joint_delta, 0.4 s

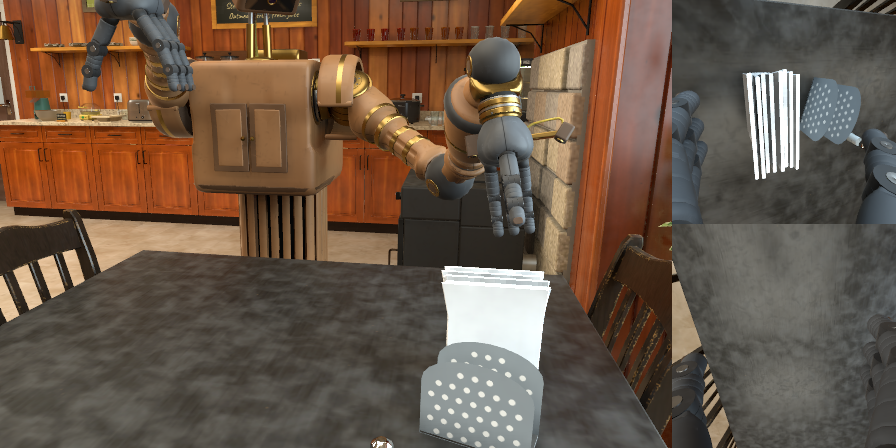R joints 112 -21 5 9 -115 -66, 666 20 431, 0 0 -100, 0 100 0, 126, tips 0 -75 145, 23 74 147, 0 74 147, -23 74 147. L joints 48 43 82 -149 111 -15, 631 572 236, 34 16 -93, 94 -10 33, 126, tips 0 76 145, 23 -74 147, 0 -74 147, -23 -74 147. Torso joints 648. Camera 1413 472 418, -95 -19 -24, -20 98 0

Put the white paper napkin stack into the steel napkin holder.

L514472495469507527500
